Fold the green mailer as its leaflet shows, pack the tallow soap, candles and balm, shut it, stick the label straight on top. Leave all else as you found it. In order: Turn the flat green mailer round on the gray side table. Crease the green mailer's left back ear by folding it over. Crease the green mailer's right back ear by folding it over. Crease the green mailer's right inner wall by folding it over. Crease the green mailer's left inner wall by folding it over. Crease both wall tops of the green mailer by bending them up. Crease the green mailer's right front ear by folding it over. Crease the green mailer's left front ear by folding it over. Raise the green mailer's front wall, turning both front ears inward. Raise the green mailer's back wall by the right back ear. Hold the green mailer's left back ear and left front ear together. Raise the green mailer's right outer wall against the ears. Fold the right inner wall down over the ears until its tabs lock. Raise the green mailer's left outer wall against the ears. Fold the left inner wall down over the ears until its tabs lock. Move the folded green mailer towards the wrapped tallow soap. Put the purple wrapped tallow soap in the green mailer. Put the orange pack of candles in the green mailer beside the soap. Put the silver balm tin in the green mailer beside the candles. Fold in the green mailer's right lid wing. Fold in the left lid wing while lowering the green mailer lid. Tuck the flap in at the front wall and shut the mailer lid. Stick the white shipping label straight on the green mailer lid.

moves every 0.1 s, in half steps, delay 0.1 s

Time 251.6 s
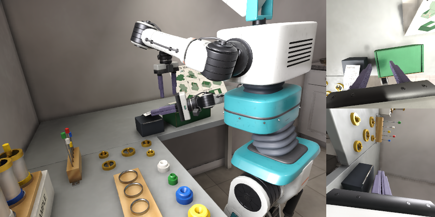C519 R481580477401516505484401501000e610575516 L504573520500600500587500549067e486495447

R564480517497496483500
R584494524496494485500
R588502532498494493500 L502500501500500500467
R586508541498494499500 L507500508
R584510547497494500500 L511500516
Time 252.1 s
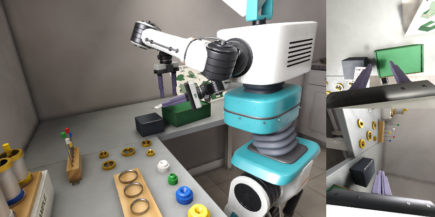C519 R497575484403525501475403502000e622565529 L504573520500600500587500549067e486495448

R581510552498494503500 L514502518
R576510556501494506500 L513502519
R573510559501494508500 L514502518
R571508562499494512500 L513500517
R569504565499496514500 L511500518
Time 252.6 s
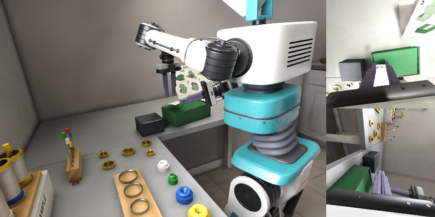C519 R519578499402521496478402501000e653559533 L508574524500600500587500549034e490497452

R563498563501496518500 L511500518
R549496548501496518500
R536498536501500518500
R525498531503502520500 L500500500
R516498522502502514500
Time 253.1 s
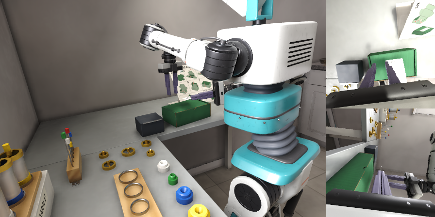C519 R534577513400506492494400501000e676564518 L510574528500600500587500549034e493498455

R507498510
hold
hold
hold
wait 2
R498500499
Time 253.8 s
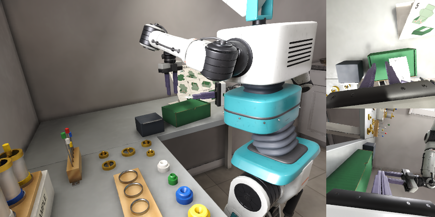C519 R537577516400500493500400500000e678569510 L510574528500600500587500549034e493497455

hold
hold
hold
R501508506 L517512510
R501518508498502499500 L536522522
R501524506494502498500 L544526528
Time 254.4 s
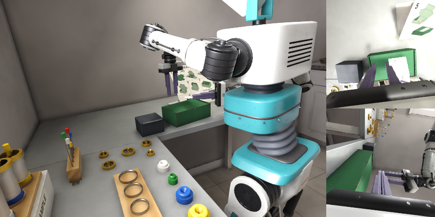C519 R537578517400500493500400500000e678570510 L511574529500600500587500549034e494498456

R500526503491500496500 L543524529
R500528500488500493500 L543524526
R500524500489500492500 L542526524
R500516500492500494500 L536532519
R500508500 L524538515
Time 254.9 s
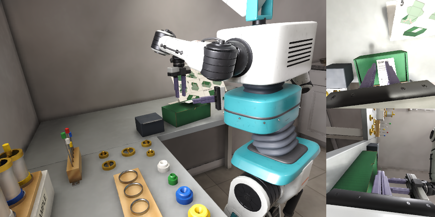C519 R537585517400504494495400508000e677570510 L523582536500600500587500549034e504504464

R500506500498500499500 L511538508
R500502500 L505532504
L500522500
R500500500500500500515 L500514500
R500500500
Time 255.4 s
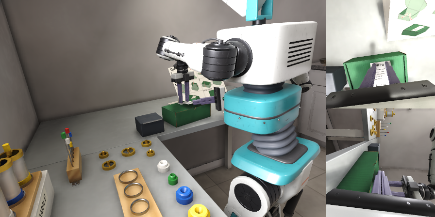C519 R537586517400505494494401510000e677570510 L527590538500600500587500549034e507509467

hold
L500508500
hold
hold
hold
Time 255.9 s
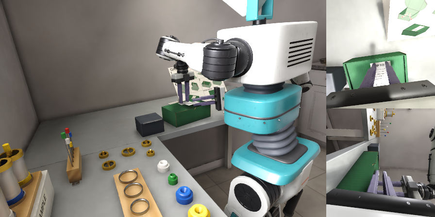C519 R537586517400505494494401510015e677570510 L527590538500600501587500549034e507509467

hold
R529500501
R559496504 L501506498
R581484508 L503492492
R590468506 L509482484e492474491
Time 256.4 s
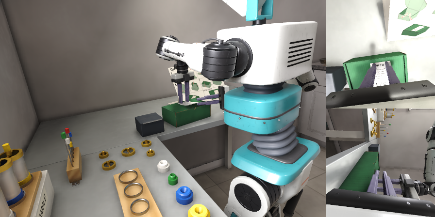C519 R548584518400505494494401510015e687565505 L527590537500600500587500549034e506509466

R589450504 L515486473
R578440502 L519504464
R544458500 L512518477
L503520492
hold
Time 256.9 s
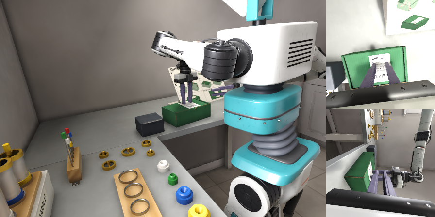C519 R564574519400506494493401510015e700551500 L530591532500600500587500549034e503505464

L501506498
L503494492
L509482484
L515486473
L520504465
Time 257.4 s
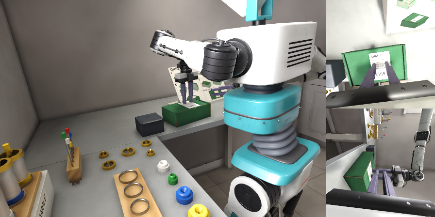C519 R563574519400505494494401510015e700552500 L532588529500600500587500549034e502503463

L512518477
L503518492
L500512500
L501506498
L505494494
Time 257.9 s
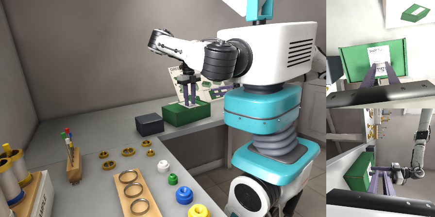C519 R563574519400505494494401510015e700552500 L534591525500600501587500549034e500502461

L509482484
L516486472
L519504464
L512518477
L505520494
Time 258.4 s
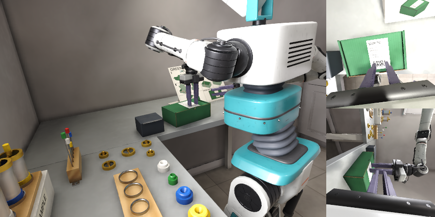C519 R563574519400505494494401510015e700552500 L538590519500600501587500549034e498500459

L500512500
L500508500
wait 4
R500500503
hold
hold
hold
R530476517498500499540 L500480500
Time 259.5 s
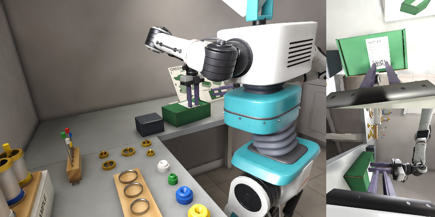C519 R564574519400505494494401510015e700552500 L538591519500600501587500549034e498500459

R558448533498498499540 L495452496498500499540
R568436535500498500540 L471438481500500500540e477462471
R562440533500500503540 L442444460498500499540e457460451
R537462520502500501540 L425454450498500499540
R512486507500500500521 L419462445498500499540
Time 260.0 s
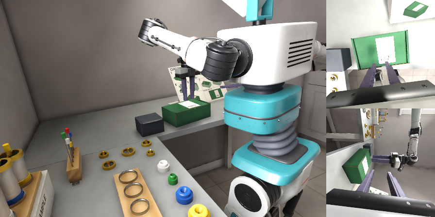C519 R578561528400506494494401510055e707539495 L529579513500600500587500550046e492493453

L419464445500500500533
L422462445
L422462445e460482426
L428464449
L455478467
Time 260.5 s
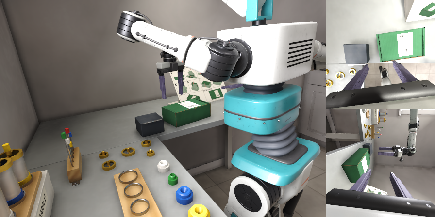C519 R579560528400506494494401511070e708538493 L507568498501600501587499549090e478488432

L486494489
hold
L502502501499500502500
R500500500
hold
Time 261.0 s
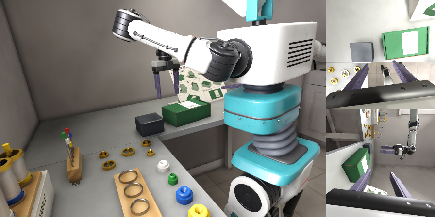C519 R579560528400506494494401511070e708538493 L504567495500600500587500549090e475488426

hold
hold
hold
hold
hold
